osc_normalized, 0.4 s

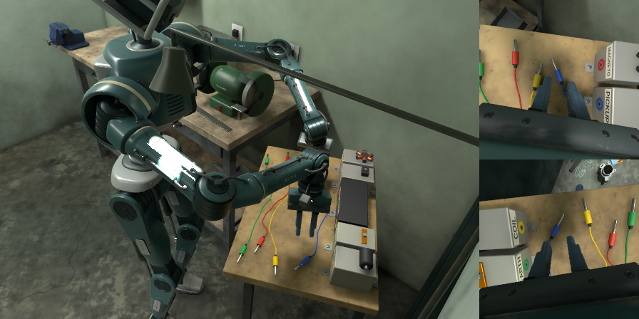R 540 -184 111, 5 -32 -95, -99 -12 -1, 26. L 536 189 100, 7 52 -85, 99 -13 0, 26. Base. Camera 509 -882 897, -18 76 -62, 97 25 3

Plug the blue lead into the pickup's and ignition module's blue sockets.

[0.109, -0.064, -0.183, 0.092, 0.006, -0.422, 0.52, 0.092, 0.053, -0.198, -0.027, -0.001, 0.433, 0.53, 0.000, 0.000, 0.000]
